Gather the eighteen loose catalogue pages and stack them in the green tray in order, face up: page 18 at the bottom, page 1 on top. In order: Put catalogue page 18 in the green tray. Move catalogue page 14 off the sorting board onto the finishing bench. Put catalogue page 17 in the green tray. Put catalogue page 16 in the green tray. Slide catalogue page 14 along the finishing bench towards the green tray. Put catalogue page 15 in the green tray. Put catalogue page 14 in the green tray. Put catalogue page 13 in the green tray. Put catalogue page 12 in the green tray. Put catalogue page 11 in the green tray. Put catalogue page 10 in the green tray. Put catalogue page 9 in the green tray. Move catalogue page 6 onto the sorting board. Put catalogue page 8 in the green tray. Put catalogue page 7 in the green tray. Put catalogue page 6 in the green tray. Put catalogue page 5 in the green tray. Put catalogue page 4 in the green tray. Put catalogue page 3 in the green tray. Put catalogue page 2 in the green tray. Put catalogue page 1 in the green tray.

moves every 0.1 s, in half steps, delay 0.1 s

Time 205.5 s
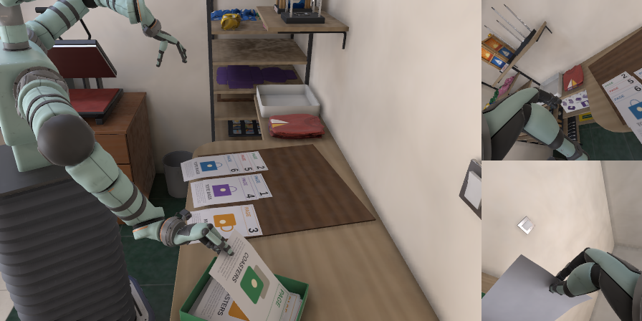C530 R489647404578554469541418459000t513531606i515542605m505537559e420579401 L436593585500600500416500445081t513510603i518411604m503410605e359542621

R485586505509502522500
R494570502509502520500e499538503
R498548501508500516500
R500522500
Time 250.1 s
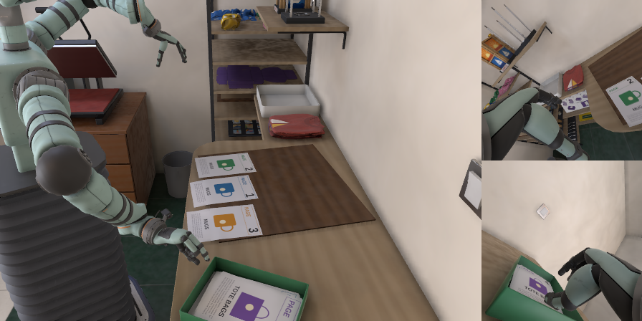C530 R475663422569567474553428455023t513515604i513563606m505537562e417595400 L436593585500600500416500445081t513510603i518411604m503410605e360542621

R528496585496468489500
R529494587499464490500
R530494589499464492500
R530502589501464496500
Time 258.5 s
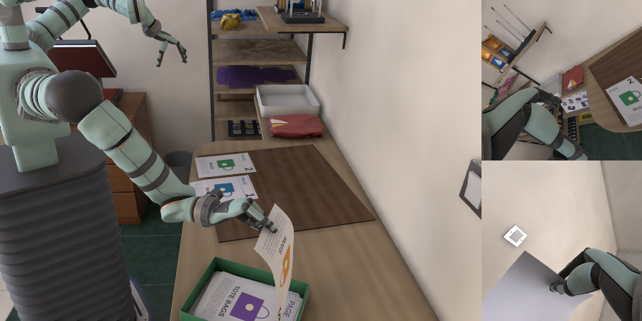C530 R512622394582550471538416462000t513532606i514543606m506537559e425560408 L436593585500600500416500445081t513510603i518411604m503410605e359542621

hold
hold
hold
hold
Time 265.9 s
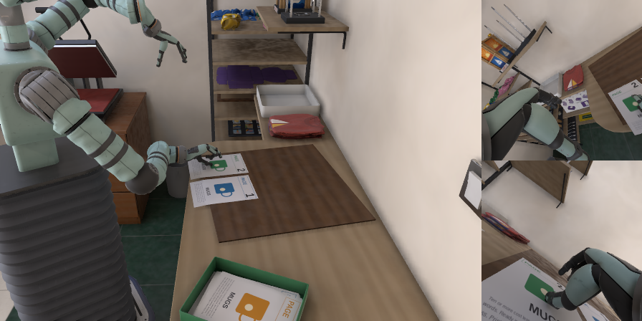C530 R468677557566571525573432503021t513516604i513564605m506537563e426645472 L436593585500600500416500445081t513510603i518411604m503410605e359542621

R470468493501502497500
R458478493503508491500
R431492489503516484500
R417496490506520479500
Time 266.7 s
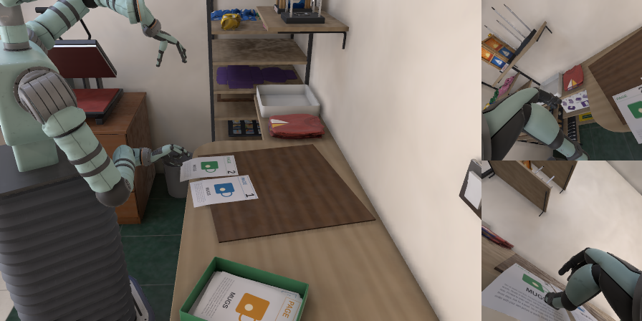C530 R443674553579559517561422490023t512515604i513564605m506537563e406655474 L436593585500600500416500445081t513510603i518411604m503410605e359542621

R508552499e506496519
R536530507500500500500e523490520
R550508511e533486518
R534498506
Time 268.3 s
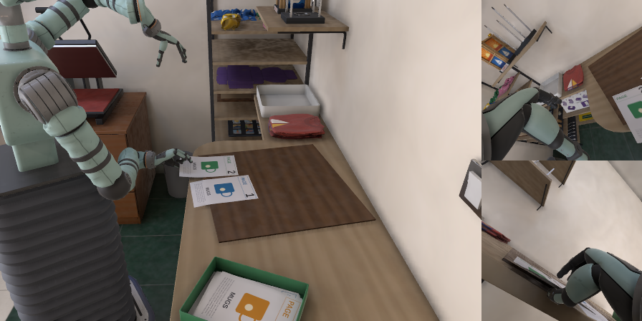C530 R447678555580559511560421485012t513523604i513556605m506537563e406654481 L436593585500600500416500445081t513510603i518411604m503410605e360542621

R493484498t500504500i500496500
R496488499t500504500i500496500
R496488499t500504500i500495500
R495490497t500504500i501495500
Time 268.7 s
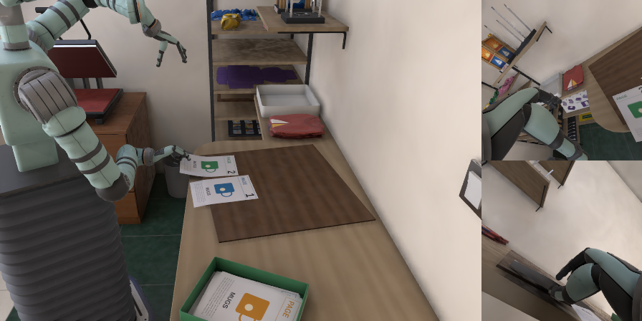C530 R446675555580559511560421485005t513527604i513552605m506537563e405654480 L436593585500600500416500445081t513510603i518411604m503410605e360542621

R497490497502502499500t500504500i501495500e505498503
R499484498t500504500i501495500
R504466501501500496500t500504500i501495500
R513448500501500491500t500504500i501495499
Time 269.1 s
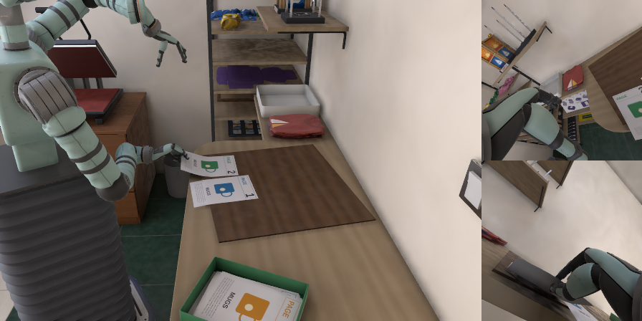C530 R446672555580558511559421484000t513532604i514545606m506537563e405654480 L436593585500600500416500445081t513510603i518411604m503410605e360542621

R524428503502500487500t500505500i501495499
R535412503501500485500t500506500i501494498e532488502
R548410505501498485500t500507499i500494498
R559414506503494484500t500506498i500494498
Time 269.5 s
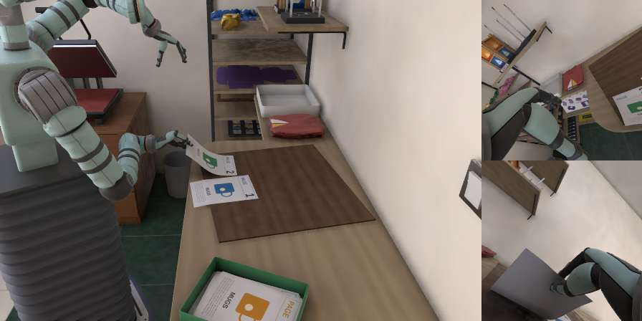C530 R452658556585552512553417484000t513533606i515545606m506537563e409653480 L436593585500600500416500445081t513510603i518411604m503410605e360542621

R566420503502492487500t500507498i500493498m500500498
R573426497501490489500m500500497e578460482
R580432482501488491500t501507498e587450465
R580436463503486495500m500500498
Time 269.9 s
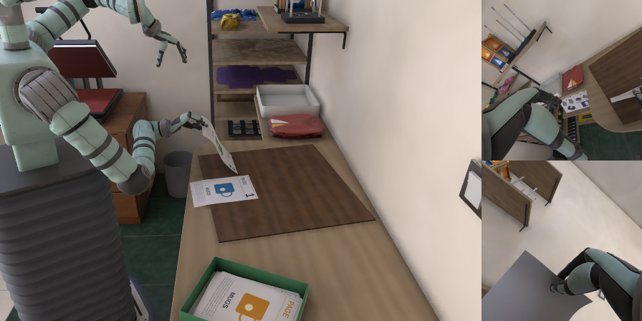C530 R467640557588543517546412486000t512533606i514544606m506537561e424646478 L436593585500600500416500445081t513510603i518411604m503410605e360542621

R560442427501492497500m500500498
R537448397
R526456382501504497500e520464390
R522466377501506497500e512456389
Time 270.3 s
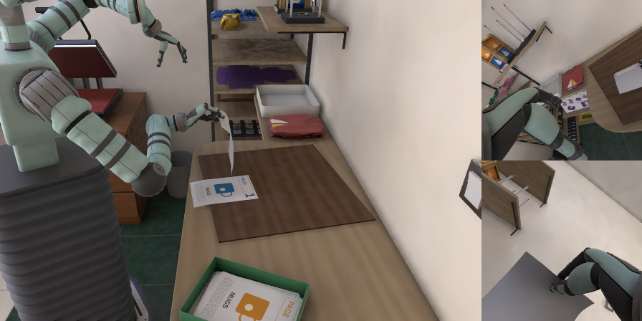C530 R482626539588541523545411488000t512532606i514544606m506537558e437634454 L436593585500600500416500445081t513510603i518411604m503410605e359542621

R522474377499508498500e503448387
R524478376500508500500
R526480375500510500500
R524482374499510498500
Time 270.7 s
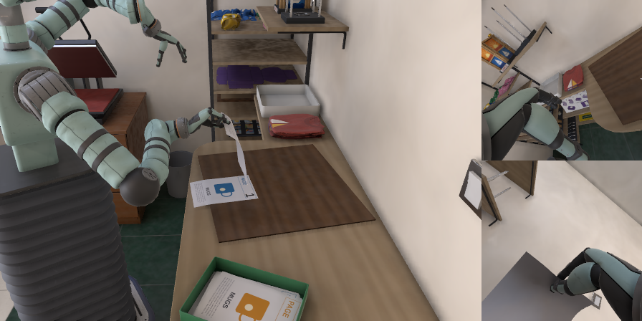C530 R486621515589541520544411486000t512532606i514544606m506537558e438624434 L436593585500600500416500445081t513510603i518411604m503410605e359542621

R523486372499510498500
R523490372500512500500
R522492375500514500500
R522494375500514500500e477384457
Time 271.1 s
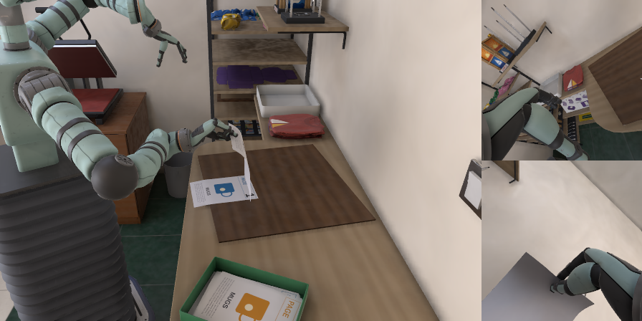C530 R493618483590541513543411483000t512532606i514544606m506537558e431596410 L436593585500600500416500445081t513510603i518411604m503410605e359542621

R522496375501518502500
R521498373501524504500
R521498373499530504500
R519498372500534506500
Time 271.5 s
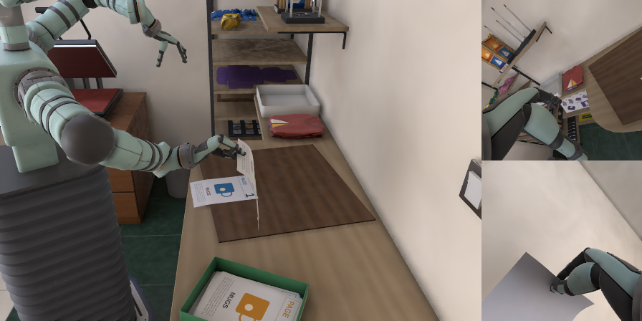C530 R498618459591542504542412478000t512532606i514544606m506537558e428577406 L436593585500600500416500445081t513510603i518411604m503410605e359542621

R517498372501536508500
R517498372501534508500
R519498372500530506500
R519498372500526506500
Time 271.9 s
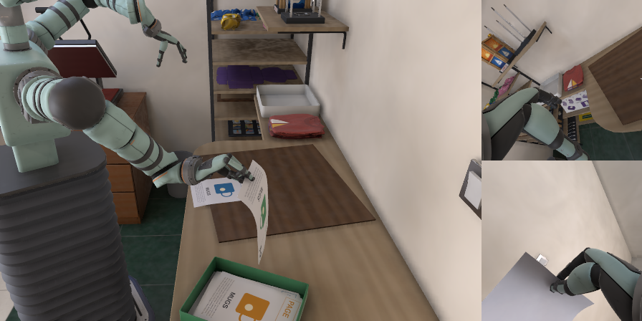C530 R502618430586548483541415468000t512532606i514544606m506537558e426562408 L436593585500600500416500445081t513510603i518411604m503410605e359542621

R521500379501518504500
R522502389500512500500
R524510406
R524516427
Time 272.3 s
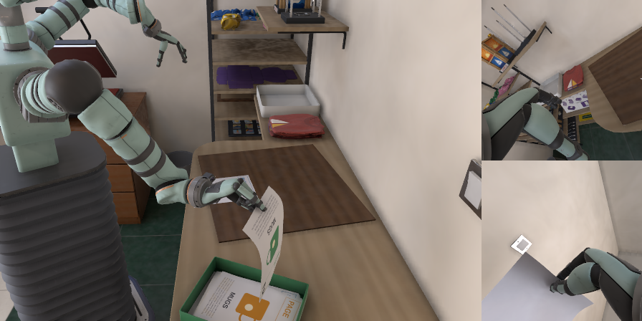C530 R508619404582550472538416462000t512532606i514544606m506537558e425557410 L436593585500600500416500445081t513510603i518411604m503410605e359542621

R515510457
hold
hold
hold
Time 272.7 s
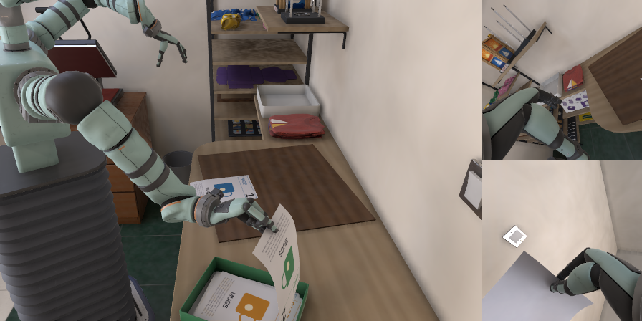C530 R512622394582550472538416462000t512532606i514544606m506537558e425560408 L436593585500600500416500445081t513510603i518411604m503410605e359542621

hold
hold
R497498499
hold
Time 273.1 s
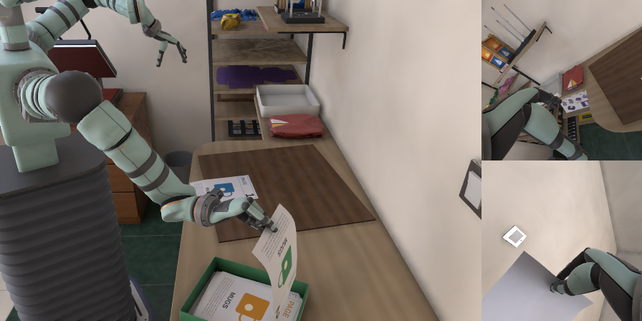C530 R512622394582550471538416462000t512532606i514544606m506537558e425561408 L436593585500600500416500445081t513510603i518411604m503410605e359542621

R496498499
hold
R496496501
hold
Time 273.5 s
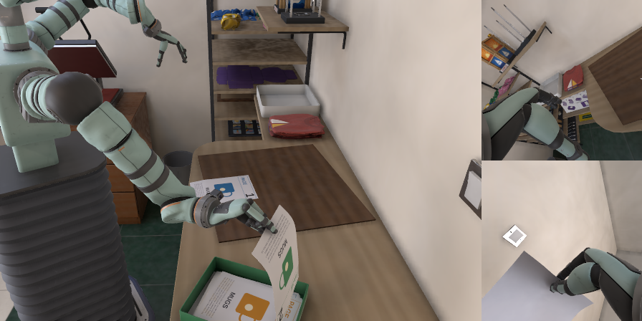C530 R512622394582550471538416462000t512532606i514544606m506537558e425561408 L436593585500600500416500445081t513510603i518411604m503410605e359542621

hold
hold
hold
hold
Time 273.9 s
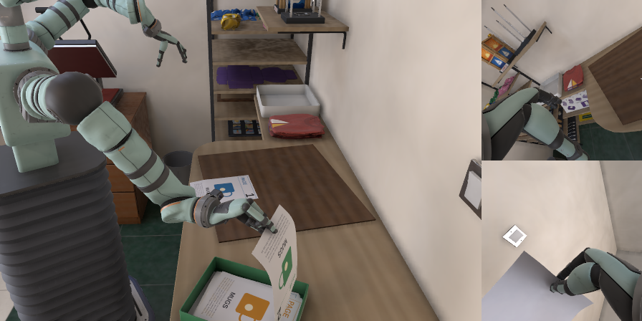C530 R512622394582550471538416462000t512532606i514544606m506537558e425561408 L436593585500600500416500445081t513510603i518411604m503410605e359542621

R485540499
R468580500
R444570514500498500500
R420544531
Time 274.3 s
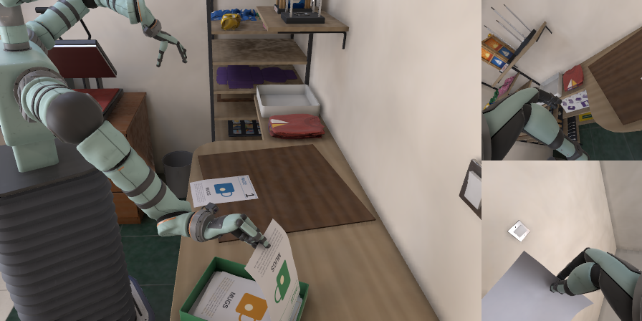C530 R507633394582550471538416462000t512532606i514544606m506537558e425569405 L436593585500600500416500445081t513510603i518411604m503410605e359542621

R412538540500498500500
R416544540501498502500
R427560535503496508500
R442576528504496513500
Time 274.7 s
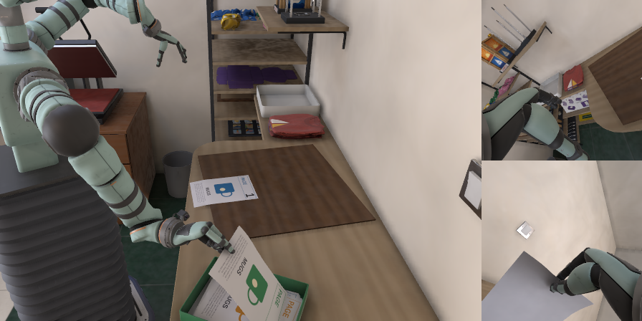C530 R487646403581552473541417462000t512532606i514544606m506537558e422576402 L436593585500600500416500445081t513510603i518411604m503410605e359542621

R466586518507498521500
R485588507509498527500
R495574504508498523500
R499552503506500517500
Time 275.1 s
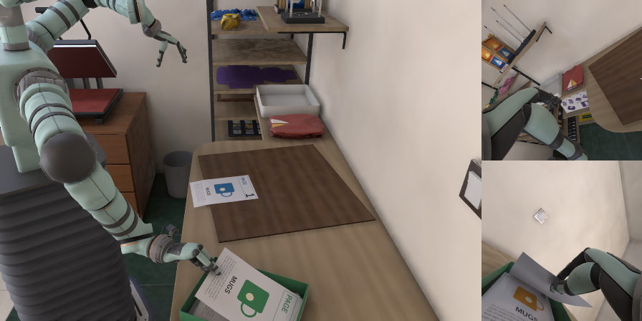C530 R483664406573565477553426459000t512532606i514544606m506537558e420586401 L436593585500600500416500445081t513510603i518411604m503410605e360542621

R499524503503500509500
hold
hold
hold
